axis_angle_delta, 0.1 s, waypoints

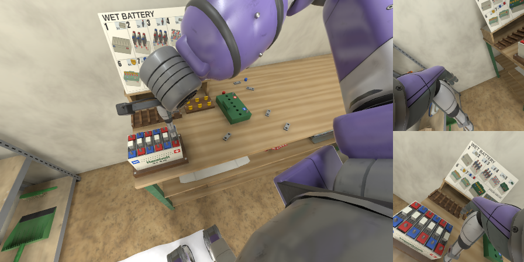R 404 -88 1057, 0 0 -100, 99 -17 0, 71, tips 15 -12 123, 15 105 124, 7 44 74, -10 40 66. L 331 398 1095, 0 0 -100, -100 0 0, 96, tips 15 12 123, 21 -106 124, 4 -106 125, -13 -107 122. Base. Head -27 53. Camera 122 -34 1369, 53 -28 -80, -46 -89 0

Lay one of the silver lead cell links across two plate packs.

right position: 0.2 -0.5 0.8; rotation: 0.20 -0.25 -0.95 0.5; gripper: 5.8; thumb: 0.0 1.1 0.1; index: 0.0 -1.1 0.1; middle: 0.0 0.0 0.0; ring: 0.0 0.0 0.0
left position: 0.0 0.0 0.0; rotation: 0.10 0.99 0.13 0.1
base: 0.0 0.0 0.0
head: 0.7 -0.8
